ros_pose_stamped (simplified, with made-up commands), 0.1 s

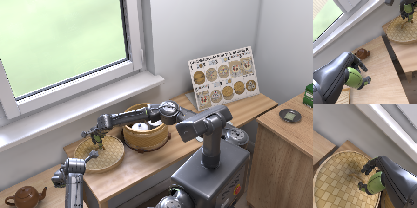R 659 26 82, -1 1 -100, 96 -27 -1, 30, tips 15 24 124, 23 69 125, 6 70 125, -10 40 66, -22 39 60. L 460 330 191, 0 0 -100, -100 1 0, 7, tips 15 -31 124, 15 -62 126, 7 -44 74, -10 -40 66, -21 -39 59. Base. Camera -427 759 1263, 54 -59 -60, -76 -65 -5
right_pose: {position: {x: 0.6591, y: 0.0260, z: 0.0816}, orientation: {x: -0.798, y: -0.603, z: -0.001, w: 0.007}}
right_gripper: {position: 0.0297}
right_thumb: {thumb_x: 0.0153, thumb_y: 0.0244, thumb_z: 0.1245}
right_index: {index_x: 0.0234, index_y: 0.0687, index_z: 0.1254}
right_middle: {middle_x: 0.0064, middle_y: 0.0695, middle_z: 0.1252}
right_ring: {ring_x: -0.0097, ring_y: 0.0404, ring_z: 0.0663}
right_little: {little_x: -0.0217, little_y: 0.0392, little_z: 0.0596}
left_pose: {position: {x: 0.4596, y: 0.3300, z: 0.1911}, orientation: {x: 0.705, y: -0.709, z: 0.001, w: 0.001}}
left_gripper: {position: 0.0072}
left_thumb: {thumb_x: 0.0149, thumb_y: -0.0308, thumb_z: 0.1244}
left_index: {index_x: 0.0154, index_y: -0.0622, index_z: 0.1258}
left_middle: {middle_x: 0.0067, middle_y: -0.0439, middle_z: 0.0738}
left_ring: {ring_x: -0.0095, ring_y: -0.0402, ring_z: 0.0658}
left_little: {little_x: -0.0210, little_y: -0.0389, little_z: 0.0592}
base: {forward: 0.0000, left: 0.0000, turn_left: 0.000}

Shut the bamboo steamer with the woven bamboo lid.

right_pose: {position: {x: 0.6629, y: 0.0258, z: 0.0714}, orientation: {x: -0.795, y: -0.607, z: -0.001, w: 0.006}}
right_gripper: {position: 0.0296}
right_thumb: {thumb_x: 0.0154, thumb_y: 0.0242, thumb_z: 0.1245}
right_index: {index_x: 0.0233, index_y: 0.0689, index_z: 0.1255}
right_middle: {middle_x: 0.0064, middle_y: 0.0687, middle_z: 0.1255}
right_ring: {ring_x: -0.0097, ring_y: 0.0404, ring_z: 0.0665}
right_little: {little_x: -0.0213, little_y: 0.0385, little_z: 0.0596}
left_pose: {position: {x: 0.4597, y: 0.3300, z: 0.1910}, orientation: {x: 0.705, y: -0.709, z: 0.000, w: 0.001}}
left_gripper: {position: 0.0071}
left_thumb: {thumb_x: 0.0148, thumb_y: -0.0306, thumb_z: 0.1244}
left_index: {index_x: 0.0146, index_y: -0.0624, index_z: 0.1251}
left_ring: {ring_x: -0.0095, ring_y: -0.0403, ring_z: 0.0652}
left_little: {little_x: -0.0216, little_y: -0.0389, little_z: 0.0593}
base: {forward: 0.0000, left: -0.0001, turn_left: 0.000}
